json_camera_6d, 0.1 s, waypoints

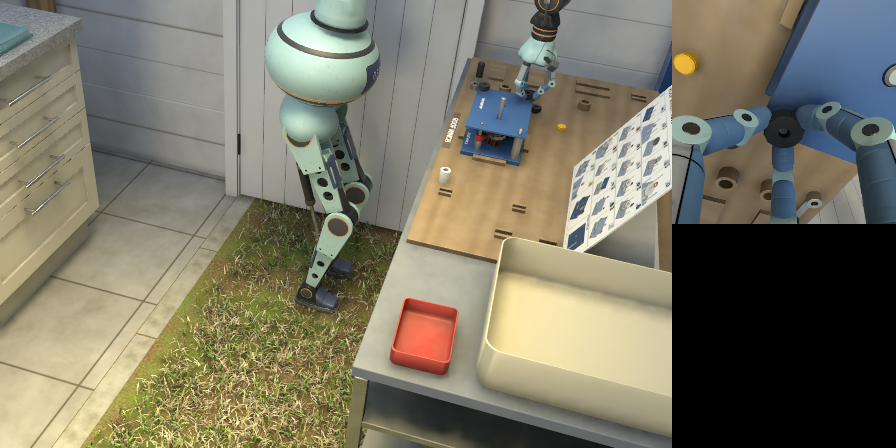R 493 -337 1882, -9 80 59, -93 -28 24, 22, tips 0 -19 146, 16 9 146, -17 9 146. Base. Camera 1755, 8 -80 -59
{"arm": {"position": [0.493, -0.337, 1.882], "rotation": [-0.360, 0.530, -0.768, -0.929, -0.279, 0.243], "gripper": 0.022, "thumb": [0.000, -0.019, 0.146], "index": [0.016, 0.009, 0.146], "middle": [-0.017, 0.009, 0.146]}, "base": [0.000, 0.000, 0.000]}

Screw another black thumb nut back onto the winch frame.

{"arm": {"position": [0.493, -0.338, 1.881], "rotation": [-0.366, 0.529, -0.765, -0.927, -0.279, 0.250], "gripper": 0.008, "thumb": [0.000, -0.016, 0.144], "index": [0.012, 0.008, 0.144], "middle": [-0.013, 0.007, 0.144]}, "base": [0.000, 0.000, 0.000]}
